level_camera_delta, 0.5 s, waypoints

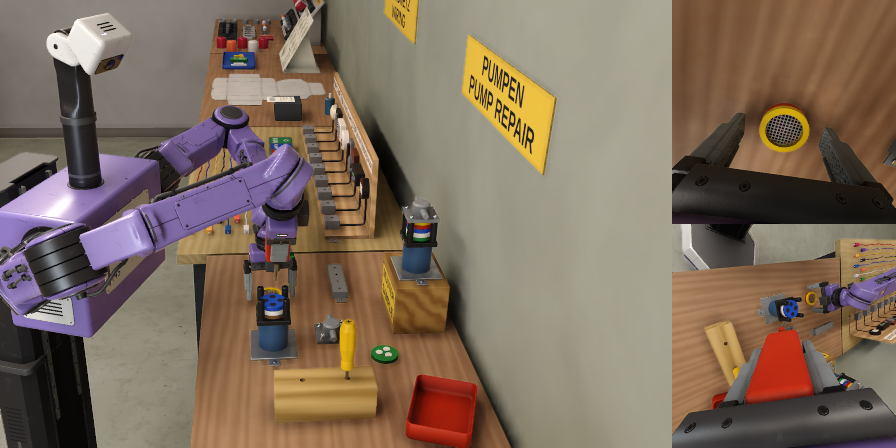R -81 593 1179, -8 83 55, -9 -56 83, 46. L -125 914 1551, 0 100 0, 98 0 21, 92. Base. Camera 938, 1 43 90, 100 -4 0

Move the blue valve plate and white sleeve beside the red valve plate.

R500499500500500500490 L516424352500500500500 B500500500
